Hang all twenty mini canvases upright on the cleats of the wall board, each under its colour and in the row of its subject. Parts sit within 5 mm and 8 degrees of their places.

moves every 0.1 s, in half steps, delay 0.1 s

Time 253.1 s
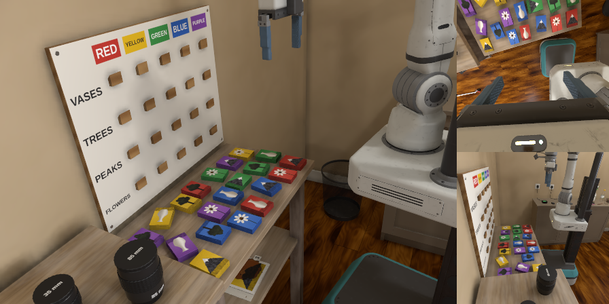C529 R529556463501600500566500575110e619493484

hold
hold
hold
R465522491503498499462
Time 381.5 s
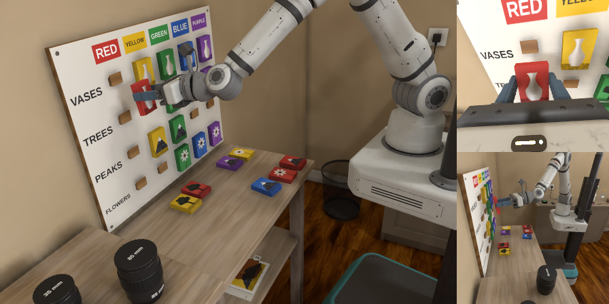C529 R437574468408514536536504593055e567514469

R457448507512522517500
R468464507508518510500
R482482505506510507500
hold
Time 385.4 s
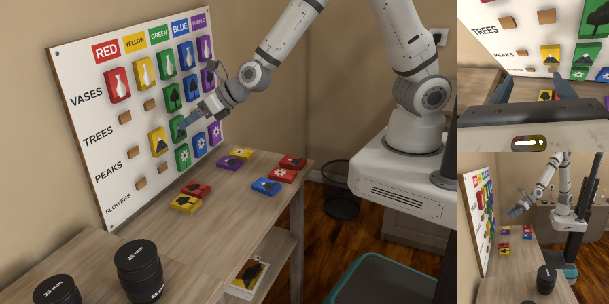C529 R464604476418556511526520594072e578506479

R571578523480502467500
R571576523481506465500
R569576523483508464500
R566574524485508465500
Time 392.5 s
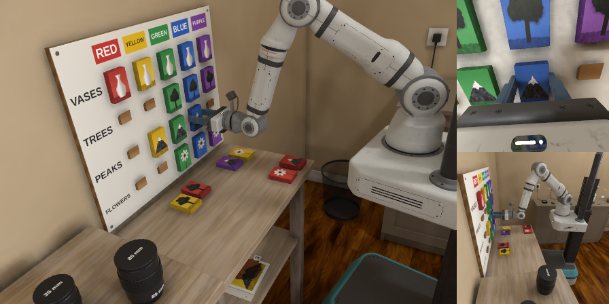C529 R459622539413501550550501587055e545536503

hold
hold
hold
hold
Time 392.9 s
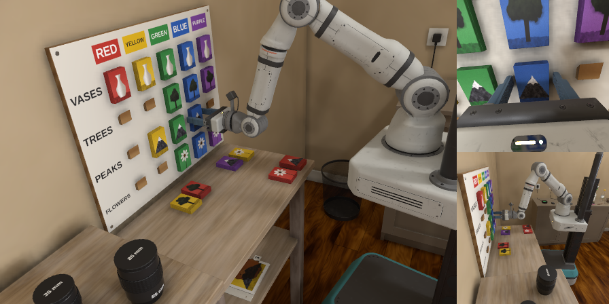C529 R459622539413501550550501587072e545536503

hold
R525500485494500489500
R546502471487500476500
R554506468480498471500
R551516475478496470500
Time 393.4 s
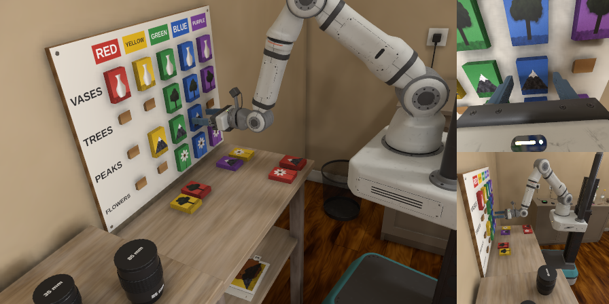C529 R465622535414513549550501587072e549530500

R549524479477494470500
R550526477477494470500
R553528476477494468500
R552530478477494468500
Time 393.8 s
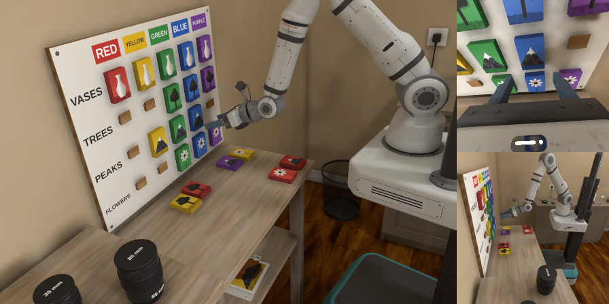C529 R476627530418540541547505588072e559520499

R555532477479496469500
R555532477479496469500
R555532477477498468500
R556530479479498469500
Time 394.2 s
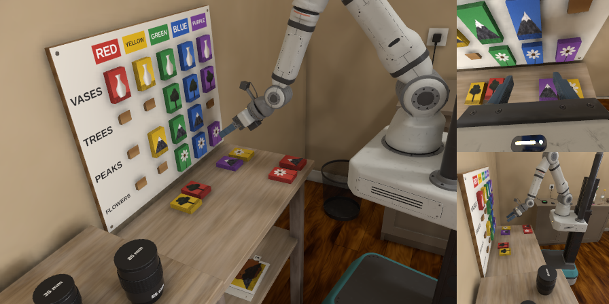C529 R488634525429563531545508589072e567513498

R558532478480498467500
R556532477481498465500
R556532479481498465500
R556530479483498466500
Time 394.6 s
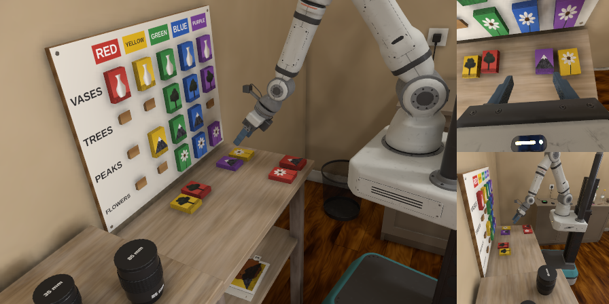C529 R500641520447582519547510588072e572510498

R556530479483500466500
R554530478483500466500
R553532480483498464500
R552530482486498463500
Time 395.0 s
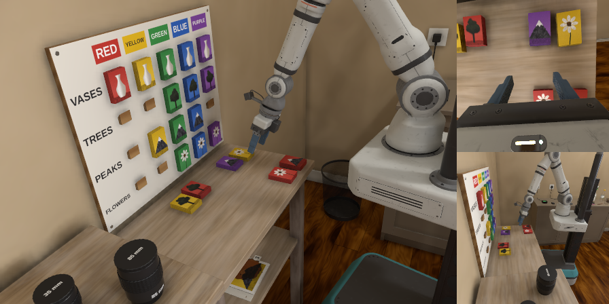C529 R510646516466594509548509587072e573510499

R552528482488500464500
R552528482488500464500
R550530483486498463500
R544528485487498466500
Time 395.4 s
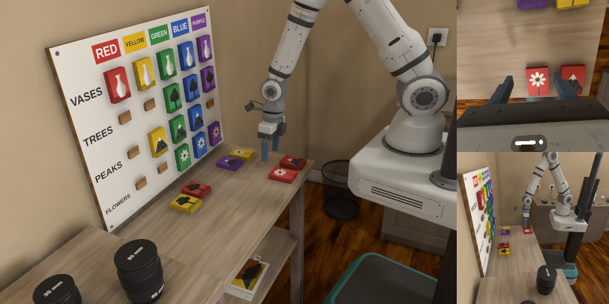C529 R522653512492600499550505587072e569512501

R534524487491498472500
R524520491493500477500
R512512497
R504504500500500496500
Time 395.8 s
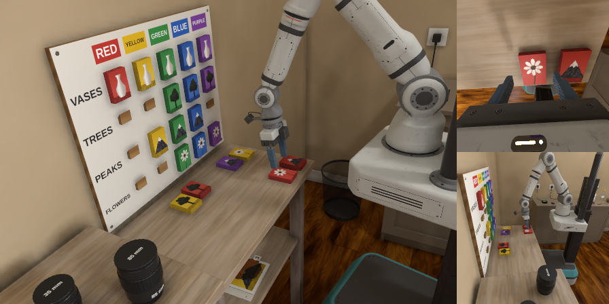C529 R529658509515598491550500587072e563517503

hold
hold
R497532501
R498560499
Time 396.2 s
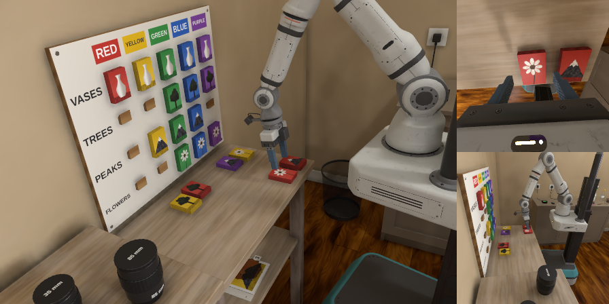C529 R530659509515598491549500587072e562518503

R500560500
R500540500500500500482
R502522501
R500512500
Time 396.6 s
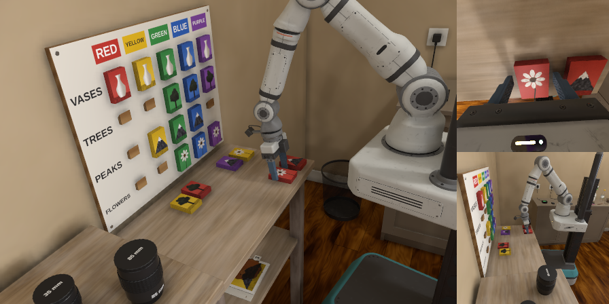C529 R530670509516598491549500587067e554525505

hold
hold
hold
hold
hold
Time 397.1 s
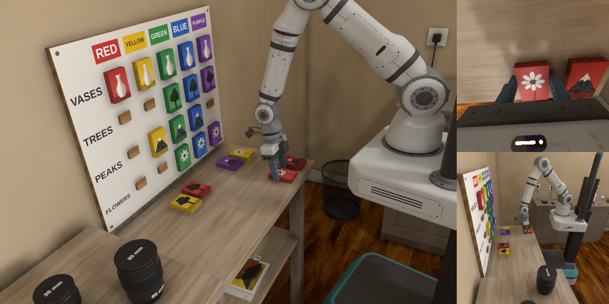C529 R530671509516598491549500587055e553526505

R500470500505500513500
R494442499513500525500
R471436487513498534500
R444452474508496536500
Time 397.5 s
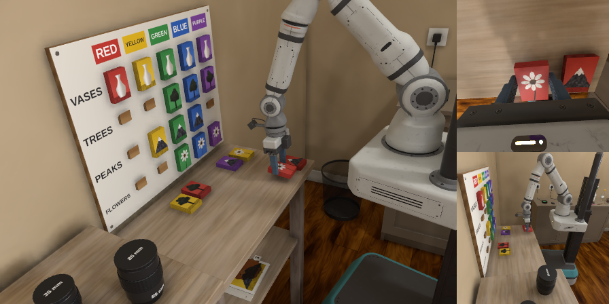C529 R528663509504600497549501587055e559520503

R420468468506494536500
R414476463508492536500
R407480458509492537500
R405482459509492537500
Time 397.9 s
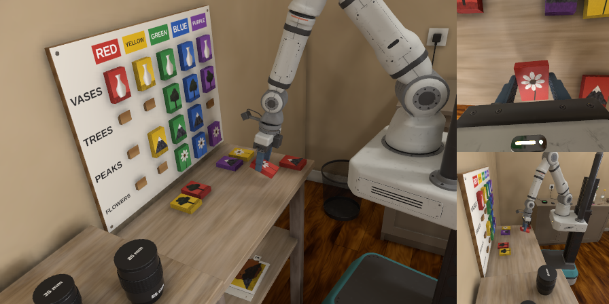C529 R512657502477597502544509590055e564515496

R405484459510492535500
R407484458513494534500
R407486458516496533500
R403486458517496534500
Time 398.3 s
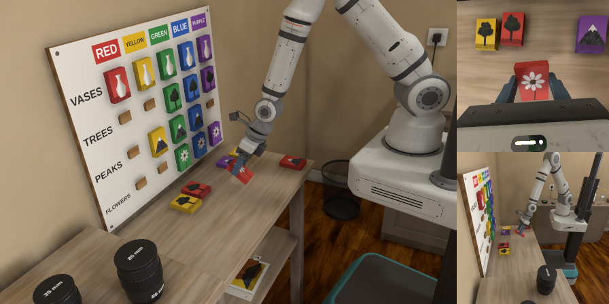C529 R492654493453588508537511592055e560517489

R400486459517496534500
R400486459517498534500
R402486460519502535500
R405488459520504533500
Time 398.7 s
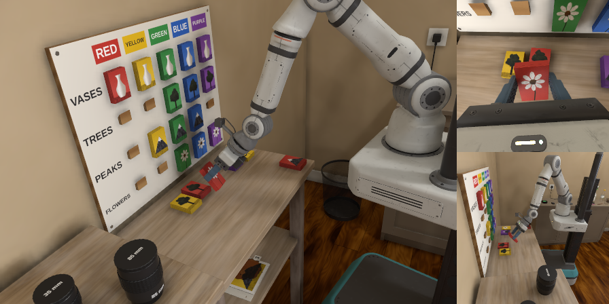C529 R470651485433572518533507594055e553524480

R406488460520506533500
R407488462520506533500
R410488466520508533500
R414488467520512533500
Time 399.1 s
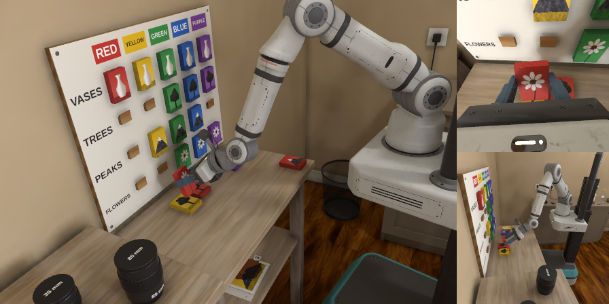C529 R450648476419550531536501593055e544536470

R417488471518514532500
R420490472516516533500
R436492482512516527500
R454494490508512521500
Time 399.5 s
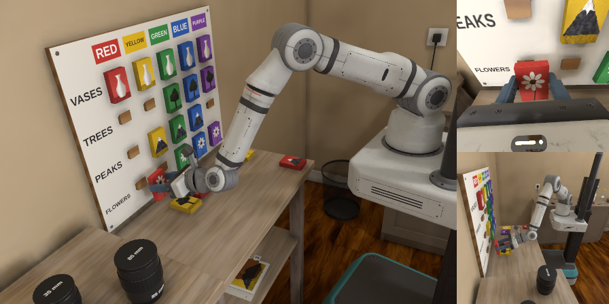C529 R433646470414526545546500589055e536553461

R473494497505506513500
hold
R498500499499500502500
hold
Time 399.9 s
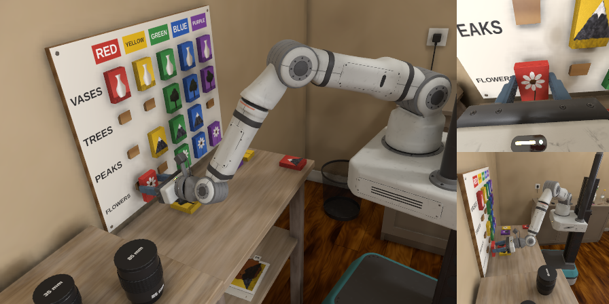C529 R428645470415518549550501587055e533561458

R499500502
R488498508
R473498516
R470502517
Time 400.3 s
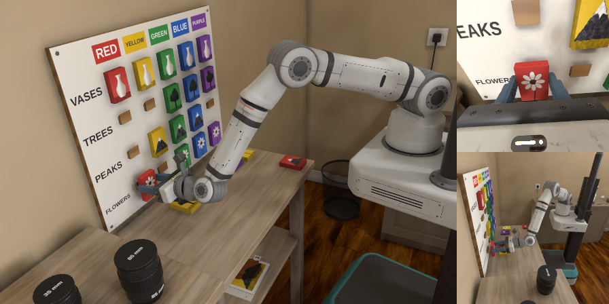C529 R427645471415518549550501587055e533562458

R475506515
R484512510
R491522505
R497522501
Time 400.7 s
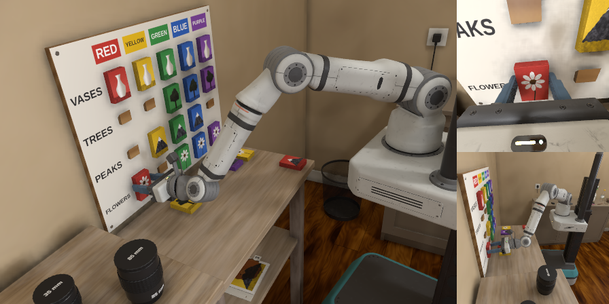C529 R422647473415518549550501587055e531565461

hold
hold
R500500500500500500517
hold
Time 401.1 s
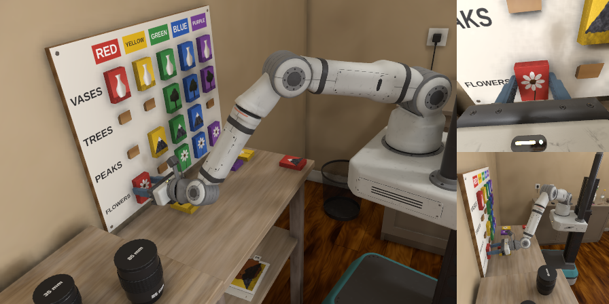C529 R422649474415518549550501587055e530568461

hold
hold
hold
hold
R524494487494500489500
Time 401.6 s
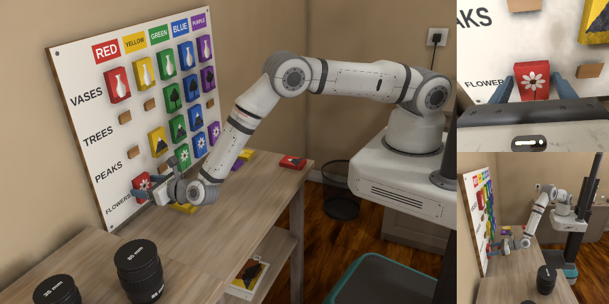C529 R421649474415518549550501587072e530568461

R550492477487498476500
R575490486487492470500
R587500511490484469500
R595506532489482466500
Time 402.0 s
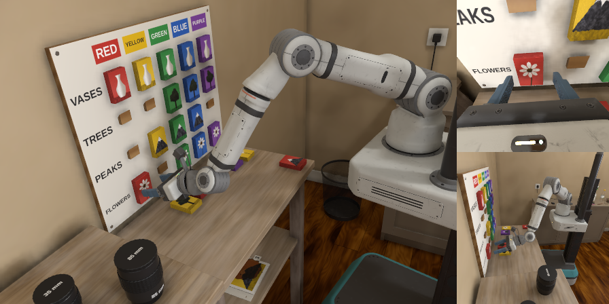C529 R431648470417533545548500588072e534556460

R601508544487484466500
R603508549486486467500
R603510554485490469500
R602510555485492469500
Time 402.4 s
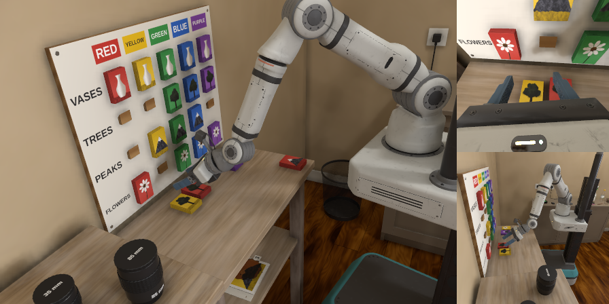C529 R454650479424557530535498594072e543537469

R602510555484494468500
R603510558484498468500
R602510560485500471500
R601510559485502471500
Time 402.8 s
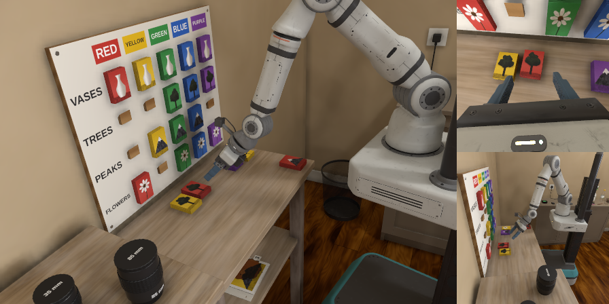C529 R473651490435574521532501595072e552524481

R601510559485504469500
R602508560485506469500
R602508560487506470500
R602510562487508470500
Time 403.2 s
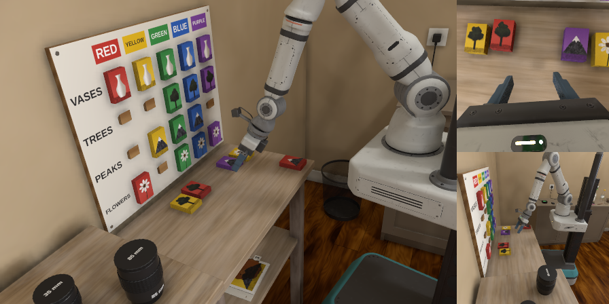C529 R495653502453587513535505594072e561517491

R602510562487510470500
R603512562487512470500
R603512562489512471500
R603516564490514469500
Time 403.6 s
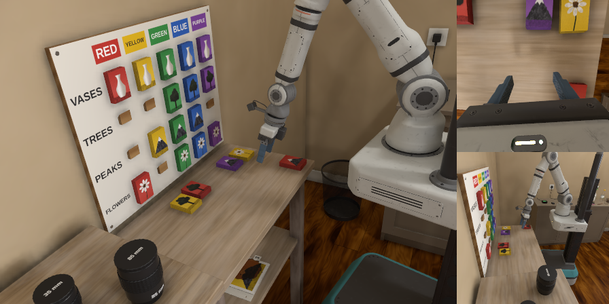C529 R519655516476597505543506590072e568513501

R602518562491514467500
R582518551491512472500
R558516537495508478500
R530510520498504486500
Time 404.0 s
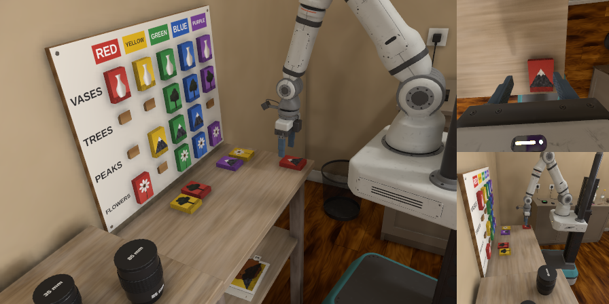C529 R538658527496600500551502586072e572513511

R512504508
hold
hold
R498530499
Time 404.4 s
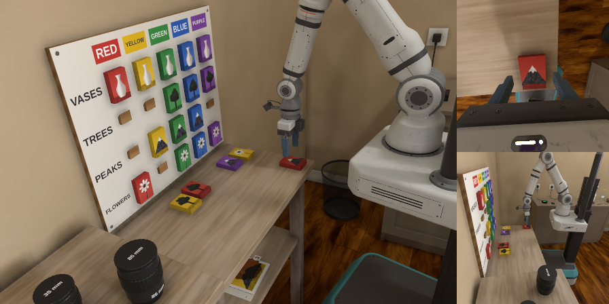C529 R541659529501600499552500585072e572514513

R498560499
R497562501
R499542502499500502482
R502522501
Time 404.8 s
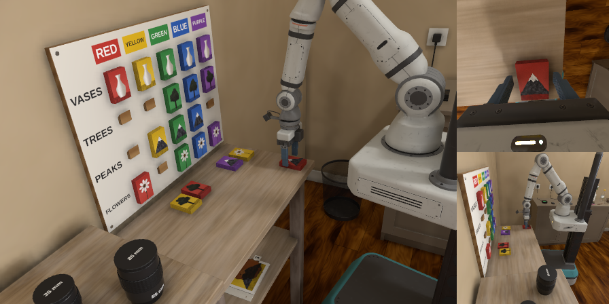C529 R541668529501600499552500585072e564521517

R500510500502500501500
hold
R501500498
hold
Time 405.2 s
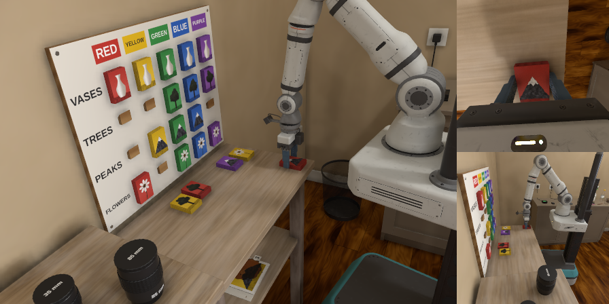C529 R540671529500600500552500585056e562523518

hold
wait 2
R500470500506500511500
R495440498513500524500
R468428483516496532500
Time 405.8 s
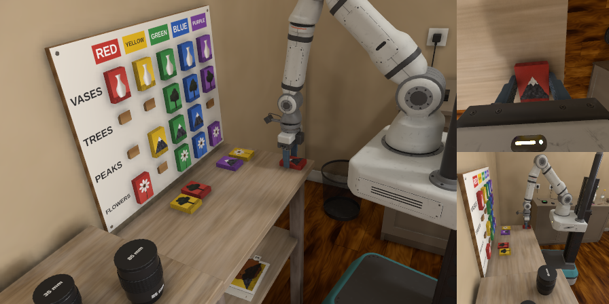C529 R540670529498600501552500585055e564521517

R438436467514490533500
R416448457511488534500
R410456450511486534500
R406458446514486533500
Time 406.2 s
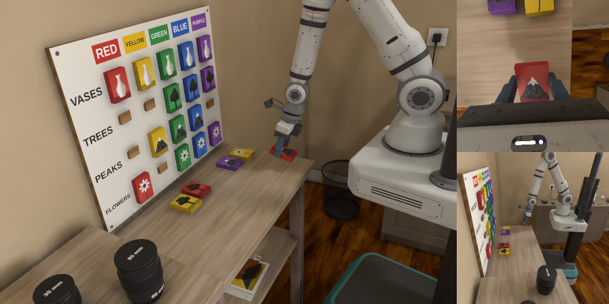C529 R529656524474596511547503588055e572511506

R404460445514486533500
R404462445512486532500
R404462445512488532500
R403462447514490533500
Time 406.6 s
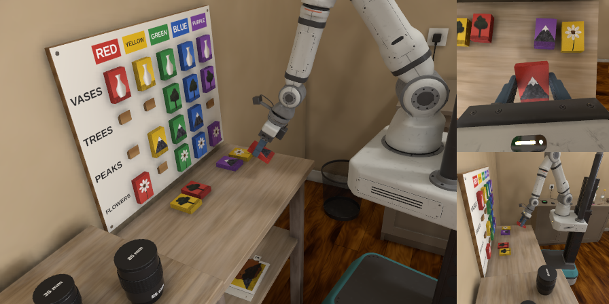C529 R509647512451586516537504593055e571510496

R404464445515492531500
R406464446515494531500
R406464446515494531500
R406464446515496531500
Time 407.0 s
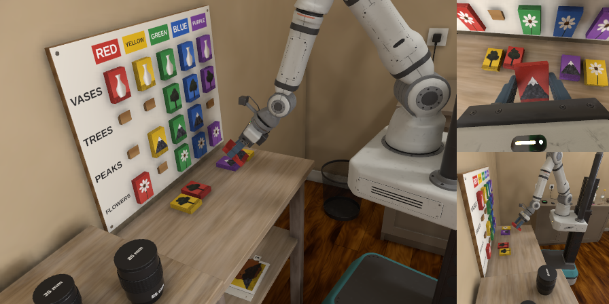C529 R488640501432570520531502595055e566513488

R405464448515498531500
R407466449515502531500
R407466449516504532500
R407464449516506532500
